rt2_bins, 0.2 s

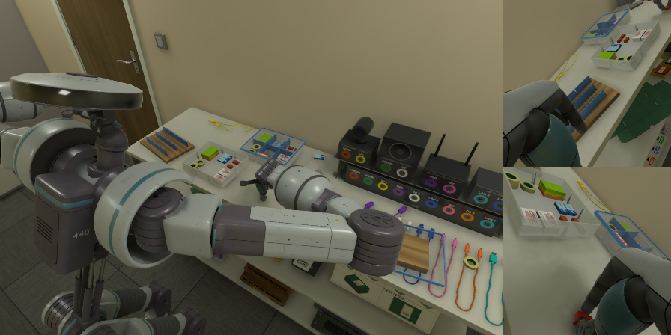R 572 -154 26, 1 1 -100, 78 63 1, 1, tips 21 43 153, 24 74 155, 9 55 87. L 391 561 162, 0 -1 -100, -87 49 0, 45, tips 21 -13 153, 21 -102 155, 9 -55 93. Base. Camera -162 -666 943, 60 46 -65, 58 -82 -5

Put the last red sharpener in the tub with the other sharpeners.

0 128 129 141 128 128 128 255 128 128 128 128 128 128 128 128 128 128 128 128 128 128 128 160 128 128 128 128 128 128 128 128 128 128 128 128
